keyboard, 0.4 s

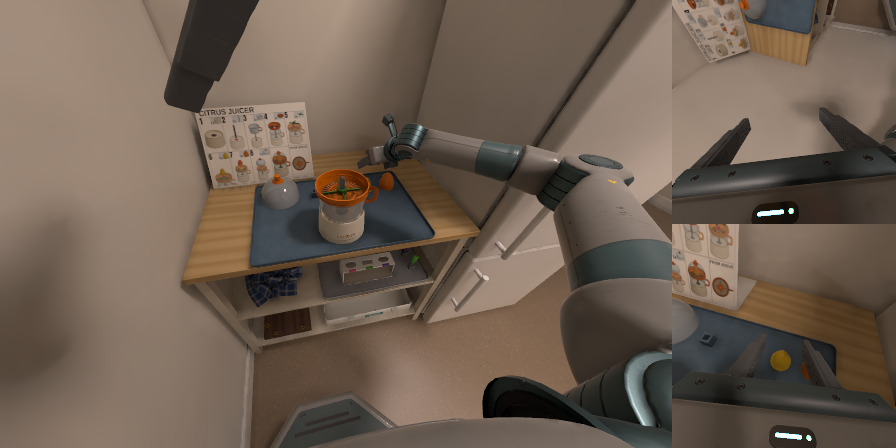R 123 432 738, -27 65 71, 93 0 36, 66. L -137 17 253, -69 68 24, 26 54 -80, 128. Base. Head -12 45. Camera 568, 0 71 70, 100 0 0

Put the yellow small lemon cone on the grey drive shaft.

R> f23 w1
